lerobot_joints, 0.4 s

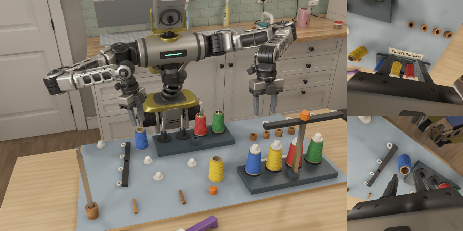R joints 73 64 -66 139 88 -93 28, 314 -195 1020, 11 11 -99, -71 71 0, 38. L joints 115 53 -109 100 -79 85 -135, 471 260 1074, 10 0 -99, 0 100 0, 56. Torso joints 450. Base. Camera 1401 -266 1652, -85 17 -50, 22 98 -4
{"right_j1.pos": 73.2, "right_j2.pos": 64.5, "right_j3.pos": -65.9, "right_j4.pos": 139.1, "right_j5.pos": 87.8, "right_j6.pos": -93.3, "right_j7.pos": 27.7, "right_grip.pos": 35, "left_j1.pos": 115.1, "left_j2.pos": 52.5, "left_j3.pos": -108.9, "left_j4.pos": 99.5, "left_j5.pos": -79.3, "left_j6.pos": 85.0, "left_j7.pos": -135.2, "left_grip.pos": 51, "t1.pos": 450.2, "forward.pos": 0.0, "left.pos": 0.0, "turn_left.pos": 0.0}

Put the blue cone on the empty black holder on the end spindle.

{"right_j1.pos": 66.5, "right_j2.pos": 64.0, "right_j3.pos": -70.4, "right_j4.pos": 138.2, "right_j5.pos": 78.0, "right_j6.pos": -88.3, "right_j7.pos": 26.8, "right_grip.pos": 69, "left_j1.pos": 115.1, "left_j2.pos": 52.5, "left_j3.pos": -108.9, "left_j4.pos": 99.5, "left_j5.pos": -79.3, "left_j6.pos": 85.0, "left_j7.pos": -135.2, "left_grip.pos": 51, "t1.pos": 450.2, "forward.pos": 0.0, "left.pos": 0.0, "turn_left.pos": 0.0}
